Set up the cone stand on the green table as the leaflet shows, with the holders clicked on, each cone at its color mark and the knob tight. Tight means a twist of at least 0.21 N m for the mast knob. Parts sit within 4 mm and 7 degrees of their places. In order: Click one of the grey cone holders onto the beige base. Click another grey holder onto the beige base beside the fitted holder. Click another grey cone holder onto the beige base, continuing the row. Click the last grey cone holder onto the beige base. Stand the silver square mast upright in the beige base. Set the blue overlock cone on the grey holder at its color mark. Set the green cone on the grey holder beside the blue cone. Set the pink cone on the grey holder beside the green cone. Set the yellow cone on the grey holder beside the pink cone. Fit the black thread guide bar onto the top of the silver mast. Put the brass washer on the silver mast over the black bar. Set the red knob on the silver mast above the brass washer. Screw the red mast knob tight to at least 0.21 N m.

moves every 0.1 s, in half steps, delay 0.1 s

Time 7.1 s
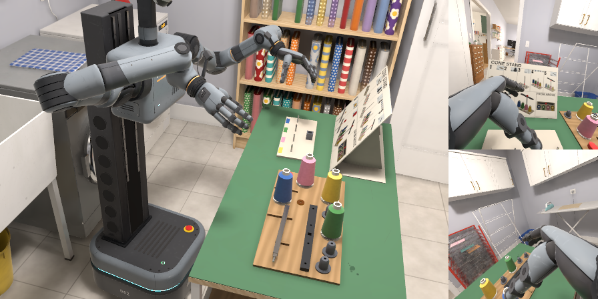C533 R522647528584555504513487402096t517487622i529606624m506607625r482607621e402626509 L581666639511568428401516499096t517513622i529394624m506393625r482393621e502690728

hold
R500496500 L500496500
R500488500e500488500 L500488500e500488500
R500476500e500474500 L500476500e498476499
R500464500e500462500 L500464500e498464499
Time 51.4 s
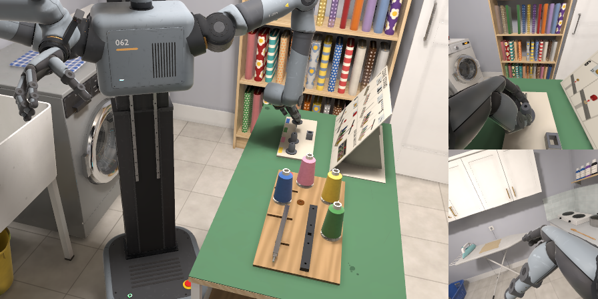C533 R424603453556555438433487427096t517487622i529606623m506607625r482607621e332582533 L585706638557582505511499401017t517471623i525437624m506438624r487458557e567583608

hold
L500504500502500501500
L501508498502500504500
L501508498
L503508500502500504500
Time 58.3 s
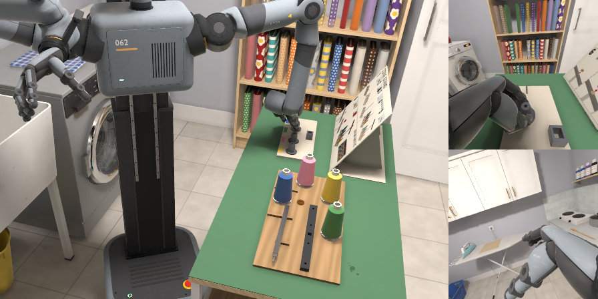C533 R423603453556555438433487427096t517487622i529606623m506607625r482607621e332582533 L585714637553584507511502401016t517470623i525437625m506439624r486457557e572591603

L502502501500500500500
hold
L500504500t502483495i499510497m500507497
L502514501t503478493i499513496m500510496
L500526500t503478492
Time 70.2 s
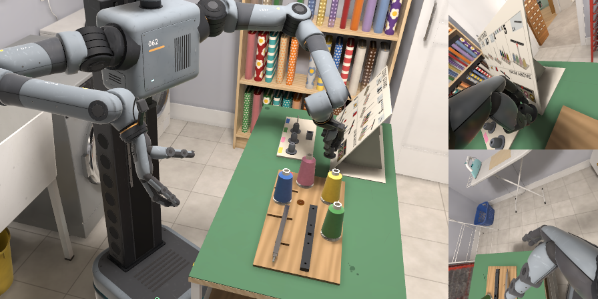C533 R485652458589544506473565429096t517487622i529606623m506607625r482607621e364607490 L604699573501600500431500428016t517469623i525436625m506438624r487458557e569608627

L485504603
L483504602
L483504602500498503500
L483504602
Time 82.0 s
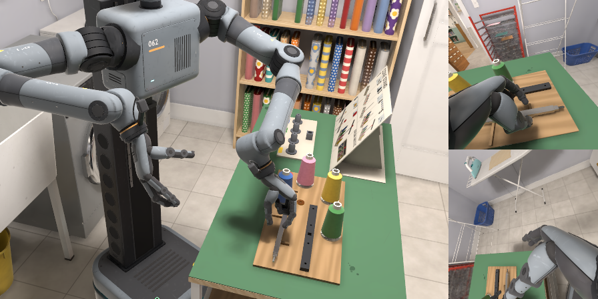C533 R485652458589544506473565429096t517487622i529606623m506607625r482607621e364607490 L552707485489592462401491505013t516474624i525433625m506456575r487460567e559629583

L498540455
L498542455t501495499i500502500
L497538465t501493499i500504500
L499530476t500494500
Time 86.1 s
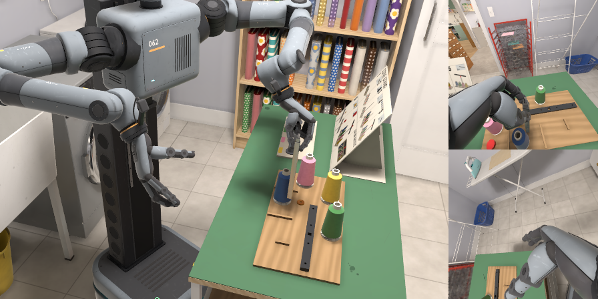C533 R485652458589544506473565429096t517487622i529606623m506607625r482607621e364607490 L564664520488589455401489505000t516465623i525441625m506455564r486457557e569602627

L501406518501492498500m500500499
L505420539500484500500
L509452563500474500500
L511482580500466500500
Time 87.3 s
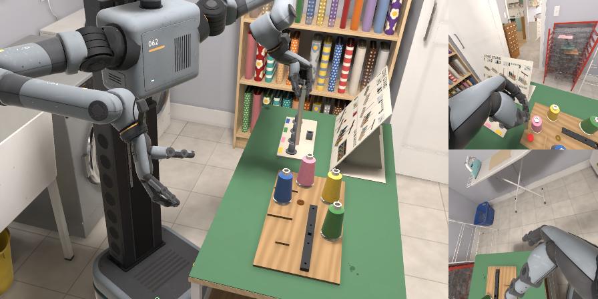C533 R485652458589544506473565429096t517487622i529606623m506607625r482607621e364607490 L570642561516589456415489448000t515464624i525442624m506455563r486457557e555585654

L512502588502464501500
L510500587502464501500
L511500586501462498500
L513500584501462498500
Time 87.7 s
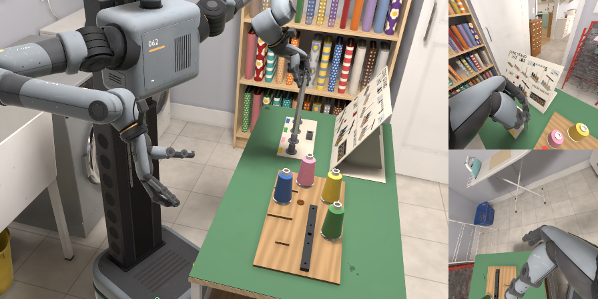C533 R485652458589544506473565429096t517487622i529606623m506607625r482607621e364607490 L573642580527588462433489427000t516464623i525442624m506455563r486457556e543580665

L514500585502464501500
L513500584502464501500e441486530
L518506581500464500500e453492521
L526514577500462500500
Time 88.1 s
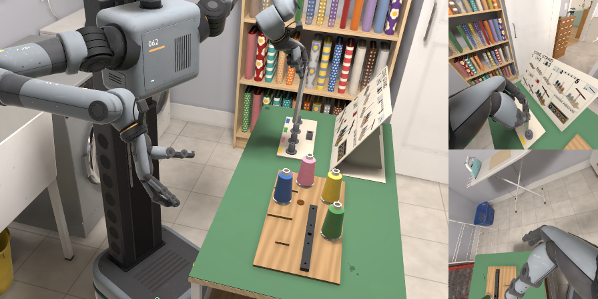C533 R485652458589544506473565429096t517487622i529606623m506607625r482607621e364607490 L576643599536588471456489411000t516464623i525442624m506455563r486457556e530576673

L542528569502462501500
L554542561502464501500
L559550557501464498500
L559552554501464498500
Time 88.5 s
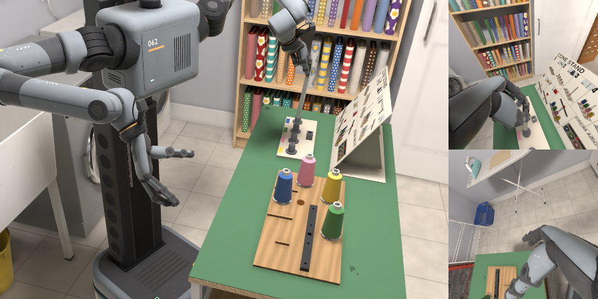C533 R484652458589544506473565429096t517487622i529606623m506607625r482607621e364607490 L585649615542589482482488402000t516464623i525442624m506455563r486457556e527575673

L546552542500472500500t507482493
L527552527500482500500
L513544513
L505534504501496498500
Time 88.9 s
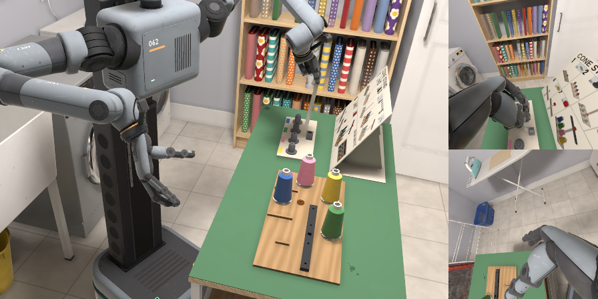C533 R485652458589544506473565429096t517487622i529606623m506607625r482607621e364607490 L595660625545589491503489401000t516465623i525442624m506455563r486457556e535578670

L500518500
L497508500500500500500
hold
hold
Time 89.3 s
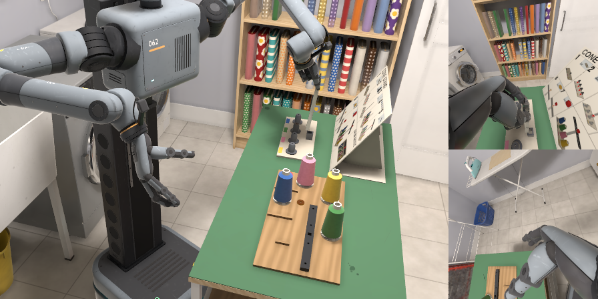C533 R485652458589544506473565429096t517487622i529606623m506607625r482607621e364607490 L596666625546588492504489401000t517465623i525442624m506455563r486457556e538580669

hold
hold
hold
hold
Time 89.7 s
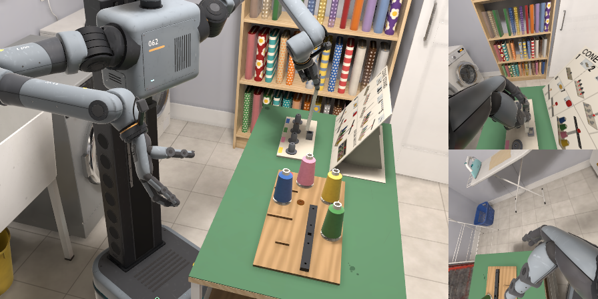C533 R485652458589544506473565429096t517487622i529606623m506607625r482607621e364607490 L596666625546588492504489401000t517465623i525442624m506455563r486457556e538580669

L507500498500496500500
L514500496500494500500
L516500492500494500500
L513500493500494500500
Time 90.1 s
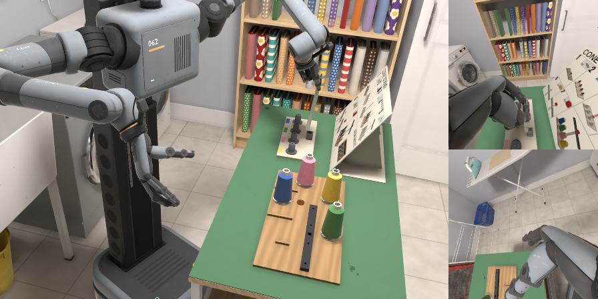C533 R485652458589544506473565429096t517487622i529606623m506607625r482607621e364607490 L597666625546588493506489401000t517465623i525442624m506455563r486457556e539581669

L508500496
L503500500500498500500
hold
hold
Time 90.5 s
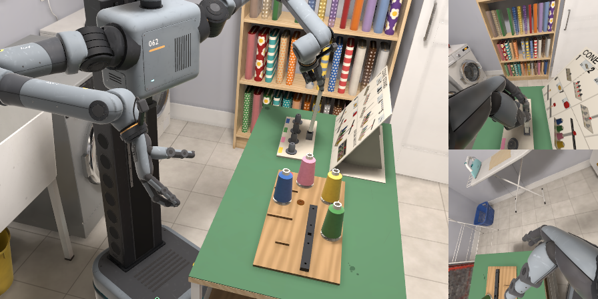C533 R485652458589544506473565429096t517487622i529606623m506607625r482607621e364607490 L599666624546589495510489401000t517465623i525442624m506455563r486457556e541582667

hold
hold
L499504502
L499508502500502500500
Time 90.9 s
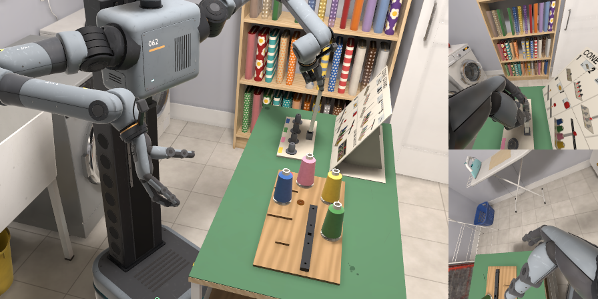C533 R485652458589544506473565429096t517487622i529606623m506607625r482607621e364607490 L599666624546589495510489401000t517465623i525442624m506455563r486457556e541582667

L497510500
L497508500
L497508500
L497508500
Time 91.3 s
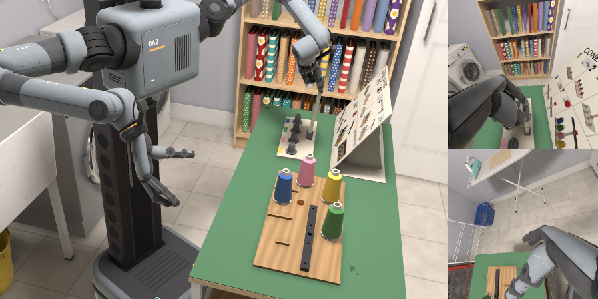C533 R485652458589544506473565429096t517487622i529606623m506607625r482607621e364607490 L599668624546589494509489401000t517465623i525442624m506455563r486457556e542582667

L494508501
L492508501
L490506503
L493506502
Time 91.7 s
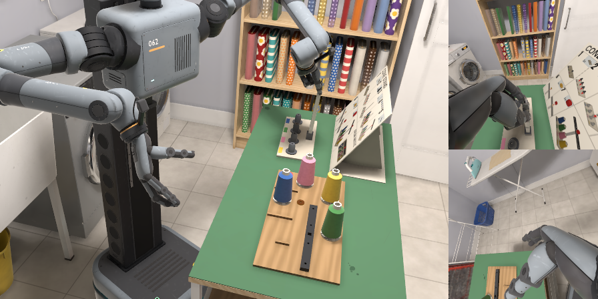C533 R485652458589544506473565429096t517487622i529606623m506607625r482607621e364607490 L598670625546589494509489401000t517465623i525442624m506455563r486457556e542583667

L493506502
L493506502
L496508502
L497508500
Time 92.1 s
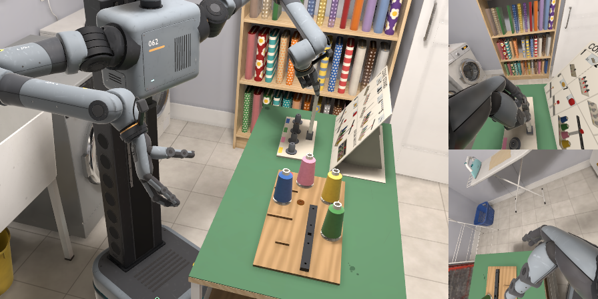C533 R485652458589544506473565429096t517487622i529606623m506607625r482607621e364607490 L596672625546589494509489401000t517465623i525442624m506455563r486457556e542583667

L498510499
L500510500
L500510500
L499508502
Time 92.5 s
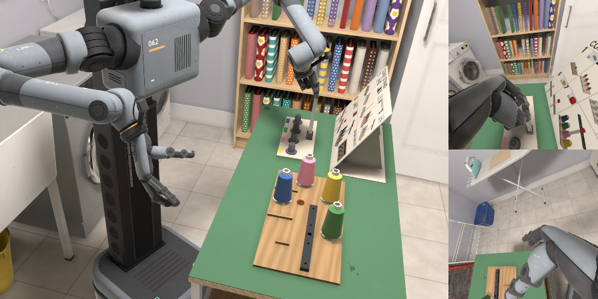C533 R485652458589544506473565429096t517487622i529606623m506607625r482607621e364607490 L596674625546589494509489401000t517465623i525442624m506455563r486457556e543584667

hold
L500498500
L500498500
hold
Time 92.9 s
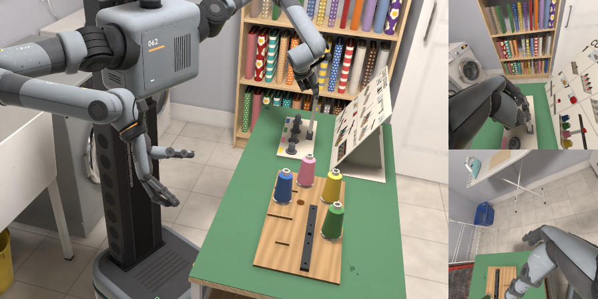C533 R484652458589544506473565429096t517487622i529606623m506607625r482607621e364607490 L596675625546589494509489401000t517465623i525442624m506455563r486457556e543584667

Lt504481494
hold
hold
Lt503488496i499512496
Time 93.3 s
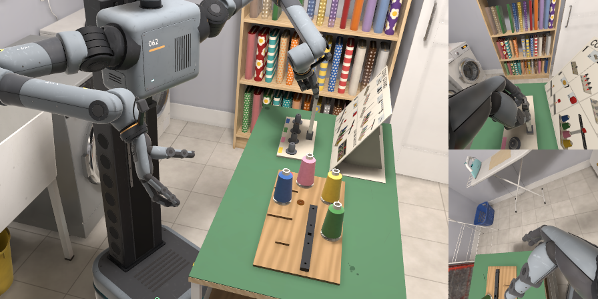C533 R485652458589544506473565429096t517487622i529606623m506607625r482607621e364607490 L596674625546589494509489401000t516465624i525442624m506455563r486457556e543584667

Lt501497499i500503499
L500498500t500501500i500499500
Lt500502500i500499500
Lt501502500i500499500
Lt501502500i500498500
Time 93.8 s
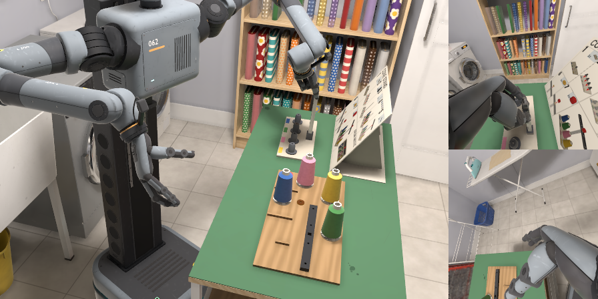C533 R485652458589544506473565429096t517487622i529606623m506607625r482607621e364607490 L596674625546589494509489401004t516467624i525439625m506455563r486457556e543584667

Lt501507500i501493500m500501503r500501503
Lt500509500i501492500m500500506r500501505
Lm500499507r500501505
Lm500500506r500501505
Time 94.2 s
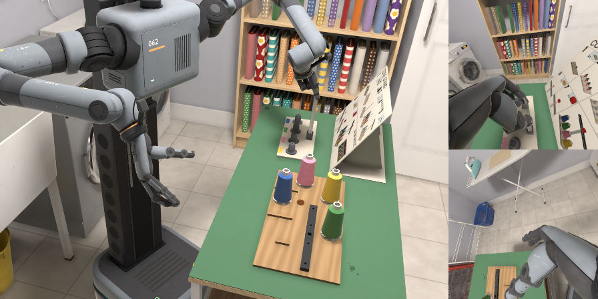C533 R485652458589544506473565429096t517487622i529606623m506607625r482607621e364607490 L596674625546589494509489401014t517474624i525432625m506456567r487458560e543584667

Lt500501500m500501505r500501505
Lm500501504r500501505
hold
hold
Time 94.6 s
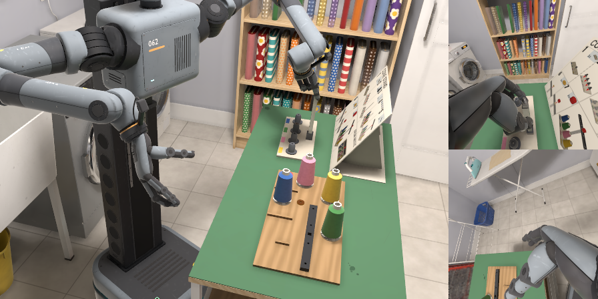C533 R485652458589544506473565429096t517487622i529606623m506607625r482607621e364607490 L596674625546589494509489401017t517477624i526431625m506456574r487460566e543584667

Lt500501500i500498500m500500501
Lt500509501i501489502m500499512
Lt500521502i502478502m500489532
Lt500530499i503469498m500461545
Lt501527496i502478497m500441535
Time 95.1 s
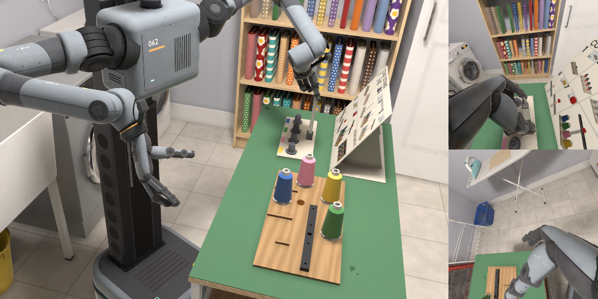C533 R485652458589544506473565429096t517487622i529606623m506607625r482607621e364607490 L596674625546589494509489401042t516491626i527414627m506452598r487460567e543584667

Li501486496m500456516
Lt500508498m500476502
Lm500489500
Li500499500
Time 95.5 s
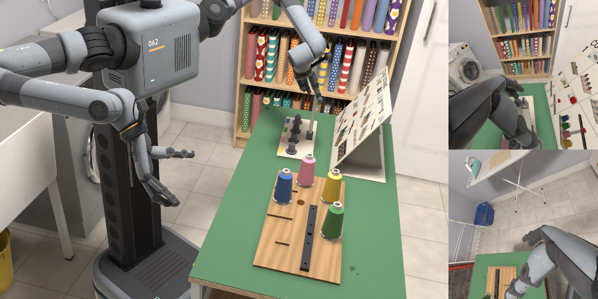C533 R485652458589544506473565429096t517487622i529606623m506607625r482607621e364607490 L596674625546589494509489401096t517513622i529395623m506399625r487460567e543584667

hold
L497490498500502500500t500495502i499512502m500508500
L492470494t500489502i498517502m500512500
L472464480501506496500t500489502i499515501m500511500
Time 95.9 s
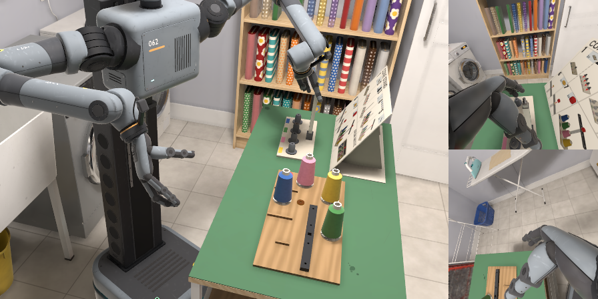C533 R485652458589544506473565429096t517487622i529606623m506607625r482607621e364607490 L596673625546589494508489401094t517511623i528401625m506398625r487460567e543583667

L445476459502514494500t500489501i499510500m500511500
L434492442502518494500t500489500i500504500m500511500
L435504428502518494500t500491500i500503500m500505500
L444514420503518492500t500502500i500500499m500500499
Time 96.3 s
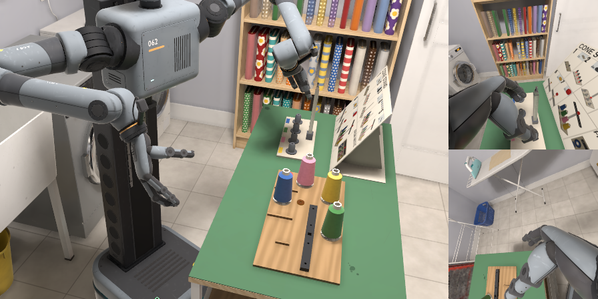C533 R484652458589544506473565429096t517487622i529606623m506607625r482607621e364607490 L584668615549587490498490401066t517496624i527414625m506413625r487460567e542583667

L456522414502518491500t500498500i500504500m500503500r500500499
L462524409501520493500t500500499i500501500m500502500r500501500
L464522407501520493500m500502500r500500501e565566421
L462522409501518493500r500500501
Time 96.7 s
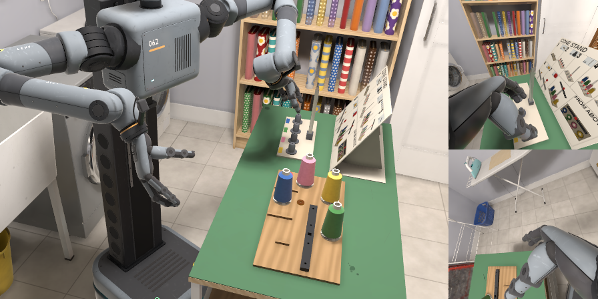C533 R485652458589545506473565429096t517487622i529606623m506607625r482607621e364607490 L575673595552584484483492402062t517494624i527416625m506415625r487460566e556595656

L462524409501518493500t500493500i500503500m500504499r500499499e551558403
L462524409499518494500t500497500i500499500m500501500r500500499e542538393
L464522407501518493500m500499500e534518376
L462522409501518493500e522506369
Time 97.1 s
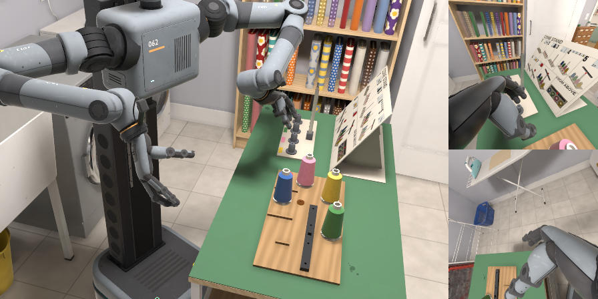C533 R485652458589544506473565429096t517487622i529606623m506607625r482607621e364607490 L566678575553582478470494405058t517490623i527416625m506417624r487460566e567607634

L462524409501520493500r500500501e507498365
L462524409502520494500e494492365
L462522409502520494500e483482367
L464522413501518496500e471476375
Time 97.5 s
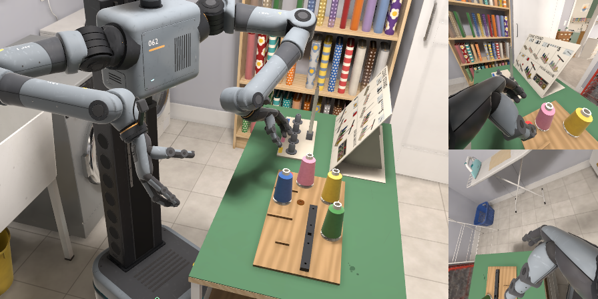C533 R485652458589544506473565429096t517487622i529606623m506607625r482607621e364606490 L558683555555579472456498410060t517491623i527415625m506415624r487460567e569607605

L467522420501516496500e461474385
L471518434501514496500e457472402
L480510454500510497500e467474435
L490504474498506499500e475484460
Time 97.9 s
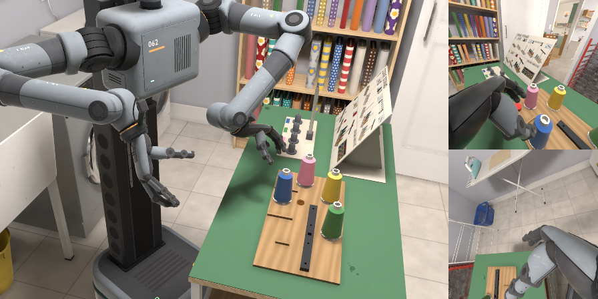C533 R485652458589544506473565429096t517487622i529606623m506607625r482607621e364607490 L552687538554577466446501416060t517491623i527415625m506415624r487460567e561602580

L496504489500504500500e486486479
Le492488488
hold
hold
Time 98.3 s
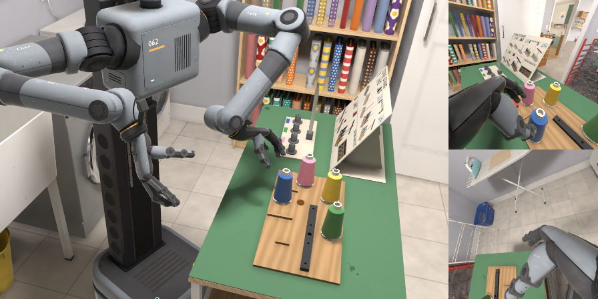C533 R485652458589544506473565429096t517487622i529606623m506607625r482607621e364606490 L551688535554576464444501417060t517491623i527415625m506415624r487460567e558598574

hold
L508512493
L518524486
L525534484
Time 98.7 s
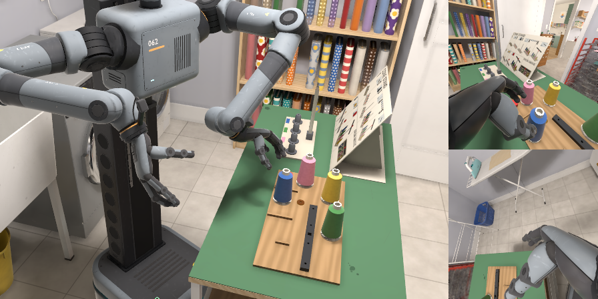C533 R485652458589544506473565429096t517487622i529606623m506607625r482607621e364606490 L552690534554577465444501417060t517491623i527415625m506415624r487460567e558598574

L529536482500498503500
L526538483
L522536485t500496500i500503500m500503500
L515530491t500491500i499508500m500508500
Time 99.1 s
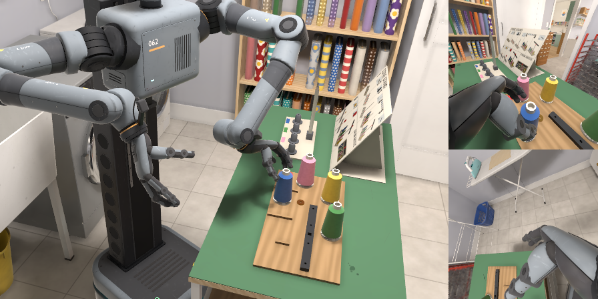C533 R485652458589544506473565429096t517487622i529606623m506607625r482607621e364606490 L558697531553577465445500416060t517491623i527415625m506415624r487460567e557603573

L509520495t500487500i499512500m500512500
L505512497t500489500i499512500m500512500
L501504498t500499500i500500499m500499500r500500499
Lt500494499i500501499m500500499r500500498
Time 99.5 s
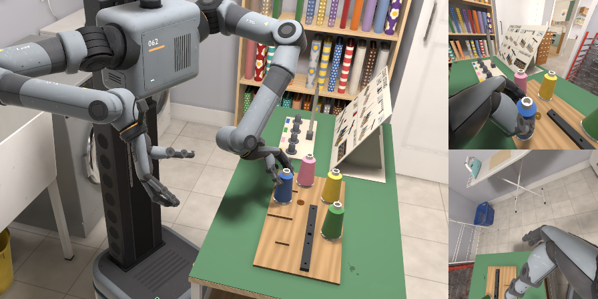C533 R485652458589544506473565429096t517487622i529606623m506607625r482607621e364606490 L560701530553577465445501416041t517482624i526425625m506425625r487460567e557606572

Lt501487498i500504499m500503499r500500497
Lt501486497i500506499m500506498r500500497
Lt500484497i499510499m500509498r500500497
L500496503r500500497
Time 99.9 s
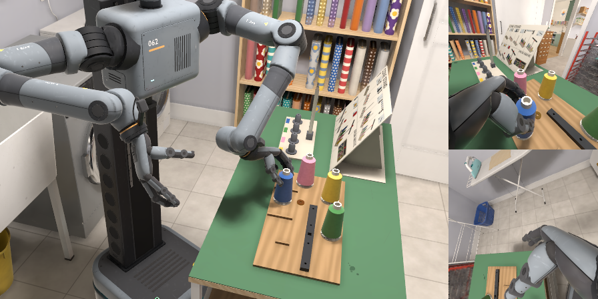C533 R485652458589544506473565429096t517487622i529606623m506607625r482607621e364606490 L560701529553577465445500417040t518480623i526424624m506424624r487460564e557606572

L499476504r500500497
L498454512500498500500t501484497r500500497
L496440540500492500500t502484497r500500497
L492440571500486500500
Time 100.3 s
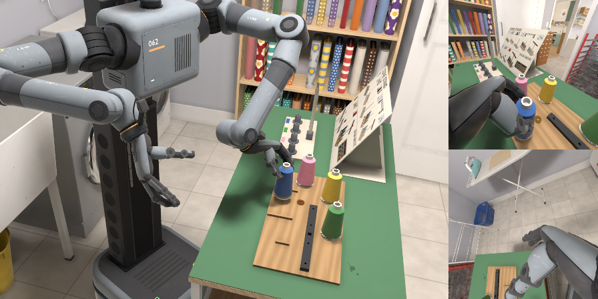C533 R485652458589544506473565429096t517487622i529606623m506607625r482607621e364606490 L559695532553577466446500416040t516480623i526425625m506424624r487460560e558603573

L496452592501482498500r500499498
L506468602501480498500
L516484605500478500500
L524494605500478500500t503484497r500499499
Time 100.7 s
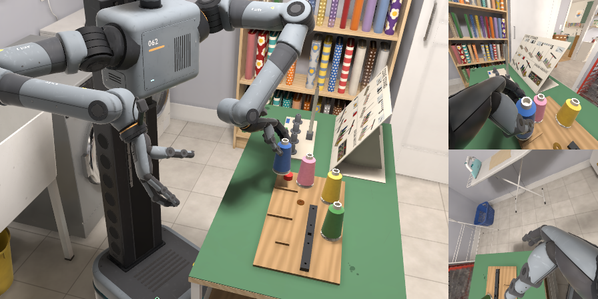C533 R485652458589544506473565429096t517487622i529606623m506607625r482607621e364606490 L560686552557577473457500410040t516480623i526425625m506424624r487459558e563595584

L529498605501478498500
L530498603501478498500
L529500605501478498500
L529500605501478498500
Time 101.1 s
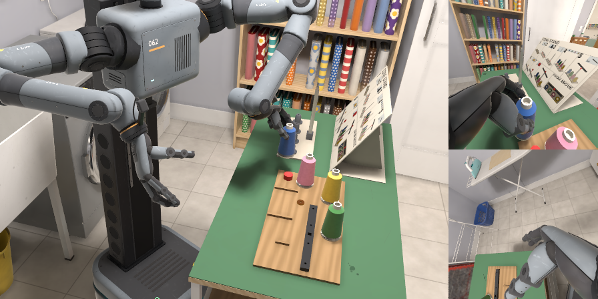C533 R485652458589544506473565429096t517487622i529606623m506607625r482607621e364606490 L566685575561577482472500404040t517481623i526425625m506425624r487458557e568591601

L530498603502478501500
L530498603502478501500
L530500603501478498500
L529500602501478498500e476494604
